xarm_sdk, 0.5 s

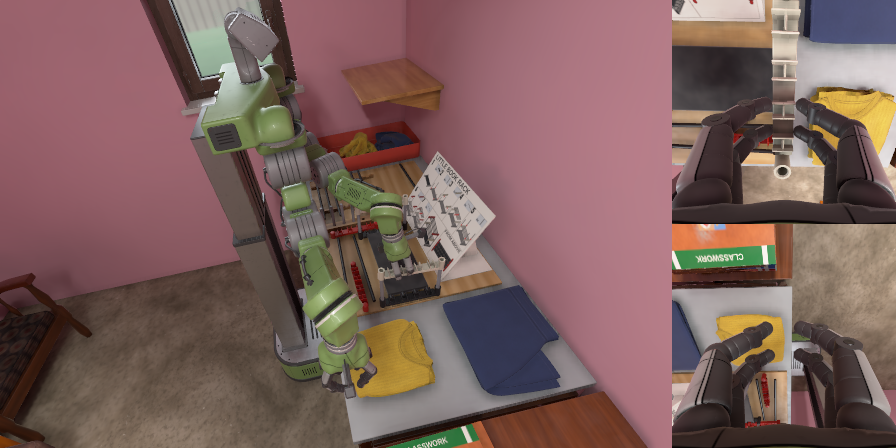R 128 -689 272, 0 0 -100, -100 0 0, 23, tips 18 -20 147, 18 19 147, -18 19 147, -18 -20 146. L 347 -372 184, 16 0 -99, -1 -100 0, 25, tips 18 20 146, 18 -21 146, -18 -21 146, -18 20 146. Base. Camera 138 -988 952, 4 75 -66, 98 -17 -13
right.set_servo_cartesian([127.7, -688.6, 271.8, 179.8, -0.1, -90.0])
right.set_gripper_position(154)
right.move_thumb(18.4, -19.5, 147.0)
right.move_index(18.4, 19.4, 147.0)
right.move_middle(-18.4, 19.5, 146.8)
right.move_ring(-18.4, -19.6, 146.3)
left.set_servo_cartesian([346.7, -372.3, 183.6, -180.0, -9.0, -0.7])
left.set_gripper_position(170)
left.move_thumb(18.4, 20.2, 145.9)
left.move_index(18.4, -21.0, 146.0)
left.move_middle(-18.4, -20.9, 146.3)
left.move_ring(-18.4, 20.0, 146.1)
base.move(0.0, 0.0, 0.0)

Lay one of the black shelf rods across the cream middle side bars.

right.set_servo_cartesian([127.5, -688.3, 271.9, 179.8, -0.2, -90.0])
right.set_gripper_position(155)
right.move_thumb(18.4, -20.0, 147.0)
right.move_index(18.4, 20.1, 147.0)
right.move_middle(-18.4, 19.2, 147.0)
right.move_ring(-18.4, -19.7, 146.2)
left.set_servo_cartesian([369.3, -296.2, 234.8, -185.8, -9.8, 11.1])
left.set_gripper_position(223)
left.move_thumb(18.4, 24.5, 146.0)
left.move_index(18.4, -24.7, 146.1)
left.move_middle(-18.4, -23.6, 146.3)
left.move_ring(-18.4, 24.5, 146.1)
base.move(0.0, -0.1, 0.0)
